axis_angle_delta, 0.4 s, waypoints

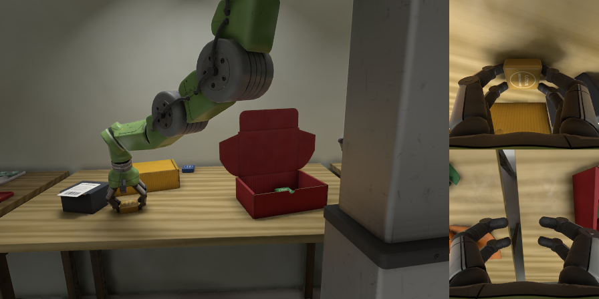R 478 -299 150, -9 1 -100, 17 99 0, 45, tips 18 -31 131, 18 30 131, -18 31 130, -18 -31 130. L 530 512 20, 30 3 -95, -10 99 0, 53, tips 18 32 146, 18 -37 146, -18 -36 147, -18 33 146. Base. Camera -373 316 402, 96 -15 -23, -16 -99 -3

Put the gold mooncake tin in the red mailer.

right position: 0.0 0.1 0.0; rotation: 0.92 0.39 -0.01 0.1; gripper: 4.5; thumb: 0.0 0.0 0.0; index: 0.0 0.0 -0.1; middle: 0.0 0.0 0.0; ring: 0.0 0.0 0.0
left position: -0.1 0.1 3.4; rotation: 0.98 0.09 -0.16 0.3; gripper: 3.8; thumb: 0.0 -1.2 -0.3; index: 0.0 1.7 -0.3; middle: 0.0 2.2 -0.5; ring: 0.0 -1.9 -0.5
base: 0.0 0.0 0.0
